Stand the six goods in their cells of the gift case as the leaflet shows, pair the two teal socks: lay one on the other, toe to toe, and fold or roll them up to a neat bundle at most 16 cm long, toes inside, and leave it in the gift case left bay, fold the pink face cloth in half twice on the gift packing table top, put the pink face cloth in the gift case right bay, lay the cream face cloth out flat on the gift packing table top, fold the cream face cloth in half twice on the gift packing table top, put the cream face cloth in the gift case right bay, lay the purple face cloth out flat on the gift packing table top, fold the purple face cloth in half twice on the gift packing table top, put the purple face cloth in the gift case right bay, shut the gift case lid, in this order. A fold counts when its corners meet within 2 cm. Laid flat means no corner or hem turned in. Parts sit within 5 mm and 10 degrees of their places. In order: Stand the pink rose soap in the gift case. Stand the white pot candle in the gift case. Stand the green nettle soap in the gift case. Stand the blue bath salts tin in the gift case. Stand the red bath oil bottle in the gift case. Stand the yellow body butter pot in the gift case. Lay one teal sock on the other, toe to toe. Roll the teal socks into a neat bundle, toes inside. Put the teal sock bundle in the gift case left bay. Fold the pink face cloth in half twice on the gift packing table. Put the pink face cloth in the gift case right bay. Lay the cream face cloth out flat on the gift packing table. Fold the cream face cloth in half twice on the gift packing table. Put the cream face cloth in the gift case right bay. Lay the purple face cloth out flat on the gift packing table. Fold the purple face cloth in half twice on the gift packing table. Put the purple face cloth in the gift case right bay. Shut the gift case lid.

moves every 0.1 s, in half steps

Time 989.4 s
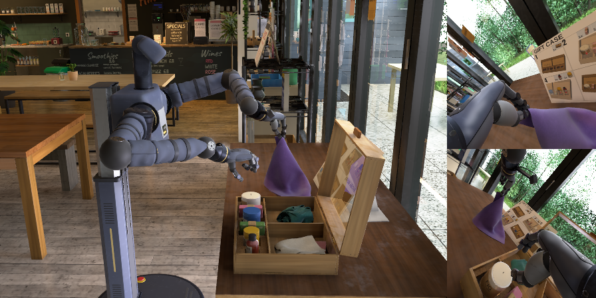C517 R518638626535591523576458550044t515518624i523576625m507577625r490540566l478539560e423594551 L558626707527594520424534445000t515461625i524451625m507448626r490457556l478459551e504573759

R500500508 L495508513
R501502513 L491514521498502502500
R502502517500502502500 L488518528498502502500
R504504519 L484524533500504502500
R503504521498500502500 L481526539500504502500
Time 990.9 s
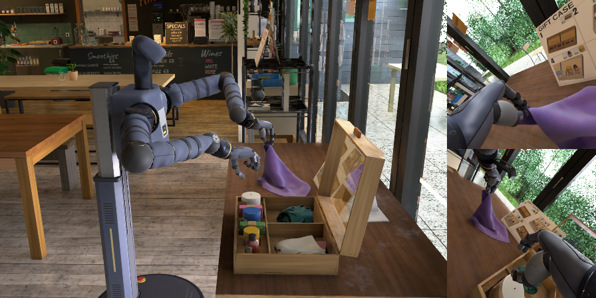C517 R520641638531593520578463550044t515518624i523576625m507577625r490540566l478539560e438597552 L548641728526595517419531449000t515461625i524451625m507448626r490457556l478459551e498579782

hold
hold
hold
hold
R499502506t500501500i500499500m500498500 L497502505500504500500
R499502512500500502500t500505500i500496500m500495500 L495506511500508500500
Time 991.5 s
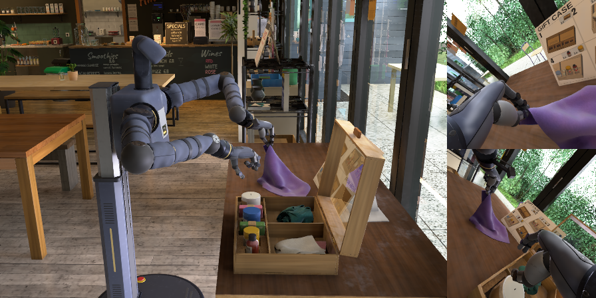C517 R520641639531593521578463550043t515518624i523576625m507576625r490540566l478539560e438598552 L547641728526595516418531451000t515461625i524451625m507448626r490457556l478459551e498579783

R499504522 L494510517498512500500
R500506529497500503500t500502500i500499500m500499500 L493512523498516500500
R498508536497500503500t500508499i500497500m500497499r500500498l501501498 L490516528500520502500
R497508540497500503500t500501500i500499500m500499500r499500500l501500500 L489516532500522502500e466502550
R497510540497500505500t500507499i500496500m500495499r500500498l500501498 L486518534500524502500e459502554
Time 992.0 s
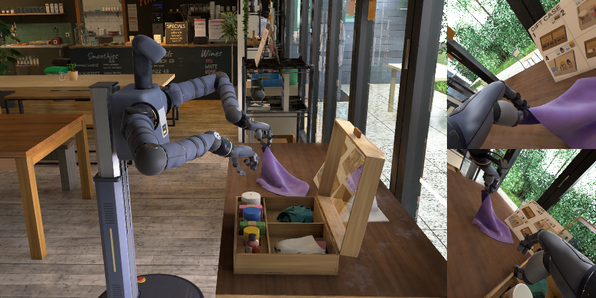C517 R520643647528594519579466551031t515525624i523571625m507571625r490540565l479539559e447600555 L545645735528595511411530466000t515461625i524451625m507448626r490457556l478459551e491580794

R497510540497500505500t500499500i500499500m500499500r500500501l500500501 L486518534500524500500e458506552
R499512541497500503500t500497501i500500501m500501501 L487520532500524502500
R499514541497502503500i500502500 L489516530498524502500
R500518539497502505500i500501500 L492516529500524502500
R500516539497502503500 L492514525500524502500
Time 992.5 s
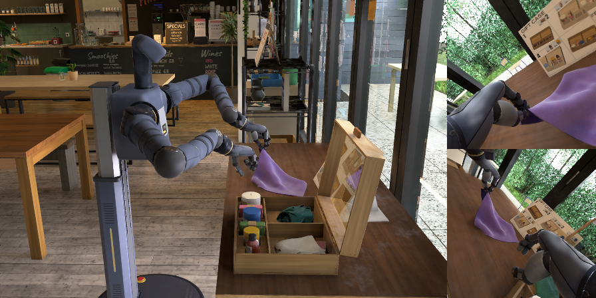C517 R519646657524596516581471551034t515523624i523571625m507571626r490540566l479539560e460605561 L542649742528596505405529485000t515461625i524451625m507449626r490457556l478459551e479583808

R500518539497502503500 L492512525500524502500
R500518539497502505500 L492512525500524502500
R500518537497502503500e544510532 L495512523500522500500
R498518536497502503500e542512534 L495512523500522500500e451520534
R500516537497504503500e540516533 L494510525500524502500
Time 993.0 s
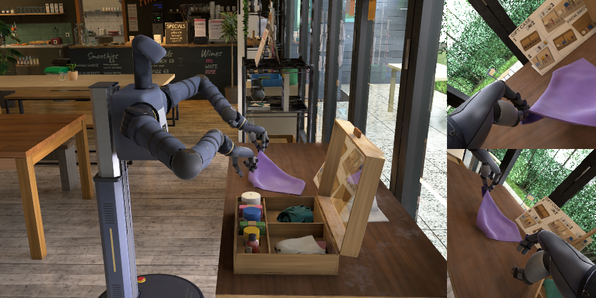C517 R519652668521597513583476550034t515522624i523571625m507571626r490540566l479539560e471609569 L540653749527596498404527508000t515461625i524452625m507449626r490457556l478459551e466587817

R500516537497504503500 L494510525500524502500
R499516533497502503500 L495510521500520502500
R498512526499500504500 L497510516498516502500
R500508516 L498506510498512502500e477512511
R500506510500502502500 L497502505500506500500e484510509
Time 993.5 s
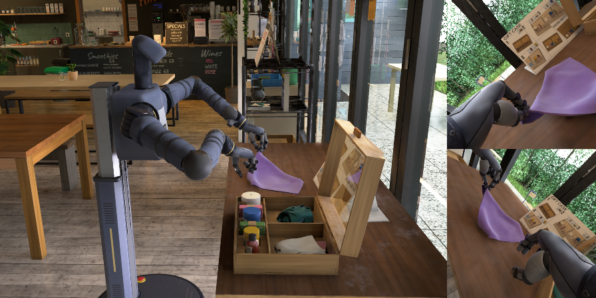C517 R519655675518598511584479549034t515522624i523571625m507571626r490540566l479539560e479613577 L539656753525597494406526522000t515461625i524452625m507449626r490457556l478459551e457589822

L497500503e493506503
L500500502500502500500
hold
hold
hold
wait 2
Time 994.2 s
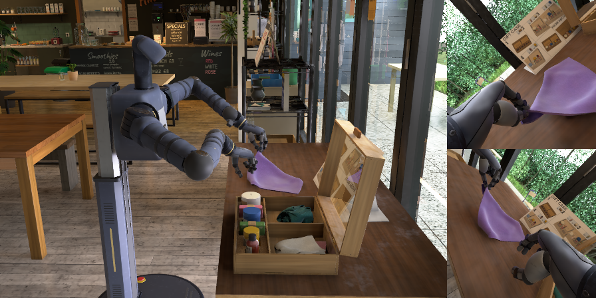C517 R519656676518598511585479549034t515522624i523571625m507571626r490540566l479539560e480613578 L539656754525597493406526524000t515461625i524452625m507449626r490457556l478459551e456590822

L502494498
L505486497500502500500
L507476495500504498500
L509470496500506498500
L511462496498508498500
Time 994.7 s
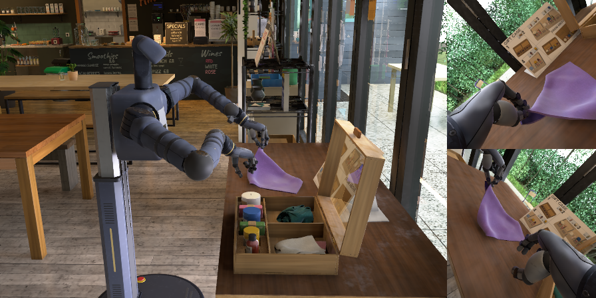C517 R519656676518598511585479549034t515522624i523571625m507571626r490540566l479539560e480613578 L541651753526596493407527526000t515461625i524452625m507449626r490457556l478459551e456588822

L513456495498510498500
L516454493498510498500
L516454493498510498500
L514454493498510498500
L513456495499510496500
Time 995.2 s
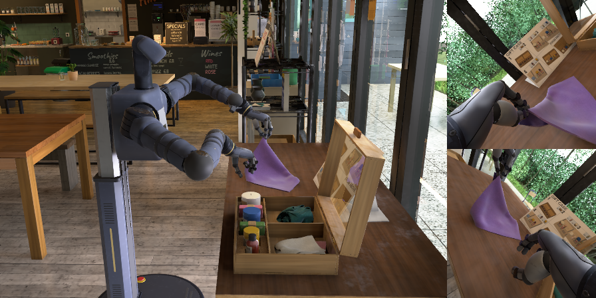C517 R519656676518598511585479549034t515522624i523571625m507571626r490540566l479539560e480613578 L545638751527596489411529535000t515461625i524452625m507449626r490457556l478459551e455585822

L512460494501508496500
L511468496500506498500
L507478497e503484497
L505486497498502500500
L502494498500502500500
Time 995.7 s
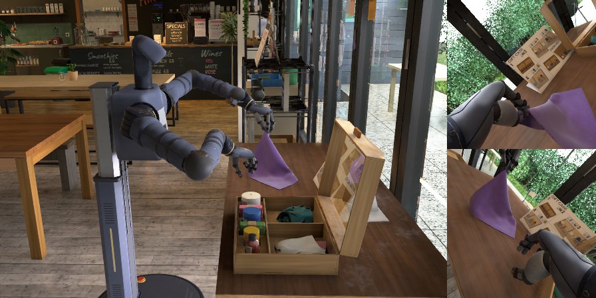C517 R519656676518598511585479549034t515522624i523571625m507571626r490540566l479539560e480613578 L547631750528595487413531538000t515461625i524452625m507449626r490457556l478459551e456581822

hold
hold
hold
hold
hold
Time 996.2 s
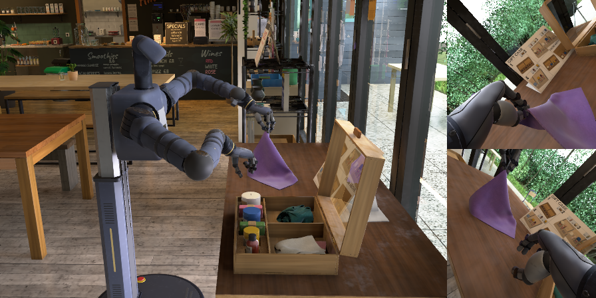C517 R519656676518598511585479549034t515522624i523571625m507571626r490540566l479539560e480613578 L547631750528595488413531539000t515461625i524452625m507449626r490457556l478459551e456581822

hold
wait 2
R500500502 L504498499500502500500
R501500506 L508498500500506500500
R500500510500502500500 L515500497500510500500
R499500512500504500500 L521500497500512502500
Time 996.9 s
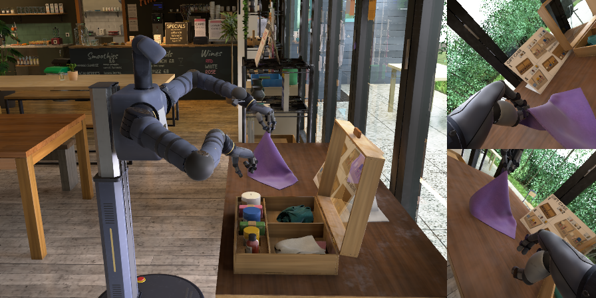C517 R519656677518598511585479548034t515522624i523571625m507571626r490540566l479539560e481614579 L549631750527595487415531542000t515461625i524452625m507449626r490457556l478459551e457580821

R498500516500504502500 L527498498500516502500
R498502518498506502500 L531496497502518500500e525500489
R498502520498506502500 L531500497502518500500
R498502520500506502500 L531504497500518502500
R500500518500504502500 L531506497500518500500
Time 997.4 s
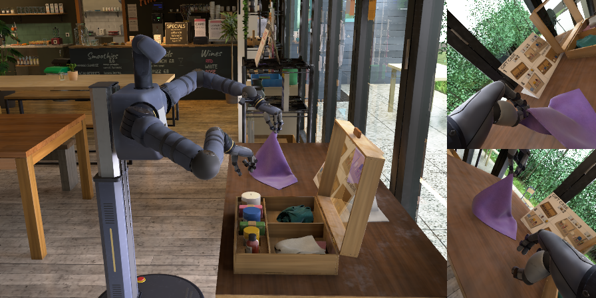C517 R519656682517598509588481544034t515522624i523571625m507571626r490540566l479539560e485615585 L557631749523596483422529555000t515461625i524452625m507449626r490457556l478459551e464580818

R500500518500504502500 L530510494502518500500
R498500518500506502500 L528514494503518503500
R498502520 L528516494503518503500
R498502520500504500500 L528516496502518500500
R498500518500506502500 L528516496502518500500
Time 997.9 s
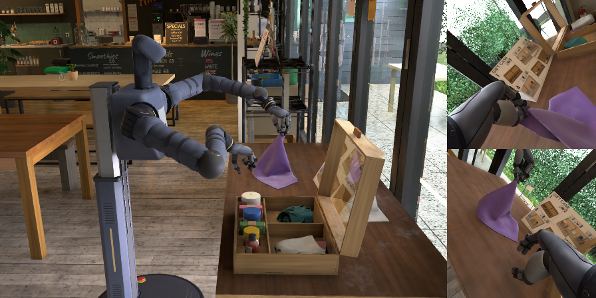C517 R518656687516598508590482540034t515522624i523571625m507571626r490540566l479539560e489617592 L565635748519596481432526568000t515461625i524452625m507449625r490457556l478459551e473584813

R498500520500506502500 L528518496503518503500
R500500518498506502500 L528518494503518503500
R498502518498504502500 L526522494502518500500
R498500520500504502500e514498528 L524526495504518501500
R498500520500506502500 L521528497503518503500
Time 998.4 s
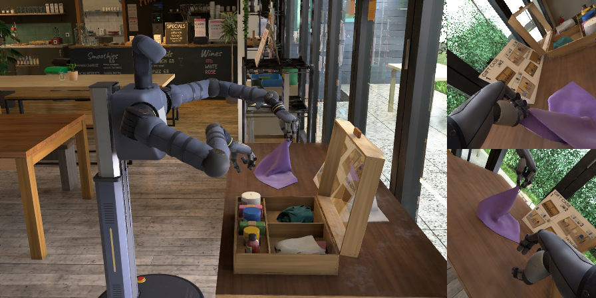C517 R518657692514599506592484536034t515522624i523571625m507571626r490540566l479539560e493618599 L572641746513597481444523580000t515461625i524452625m507449625r490457556l478459551e482590806

R498500520 L519528496503518503500
R498502518500504500500 L521530497506518501500
R498502518500506502500 L522528495506518501500e533512460
R498500516 L519524496503514503500
R499500512500504500500 L515518497503512503500
